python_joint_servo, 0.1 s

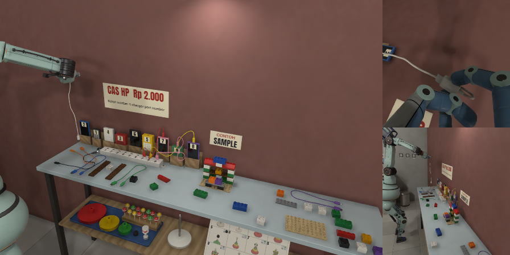R joints 40 -4 109 79 70 -78, 482 -100 481, 77 52 -36, 52 -19 83, 24, tips 0 27 98, 16 6 133, -14 6 131. Torso joints 282. Base. Camera -825 -953 829, 91 13 -39, 15 -99 4
arm.servo_j([0.704, -0.066, 1.899, 1.384, 1.226, -1.370])
arm.gripper.move(0.024)
arm.move_thumb(0.000, 0.027, 0.098)
arm.move_index(0.016, 0.006, 0.133)
arm.move_middle(-0.014, 0.006, 0.131)
torso.move(0.282)
base.move(0.000, 0.000, 0.000)

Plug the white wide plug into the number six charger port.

arm.servo_j([0.759, -0.063, 1.893, 1.376, 1.264, -1.371])
arm.gripper.move(0.009)
arm.move_thumb(0.000, 0.027, 0.099)
arm.move_index(0.008, 0.005, 0.129)
arm.move_middle(-0.005, 0.005, 0.126)
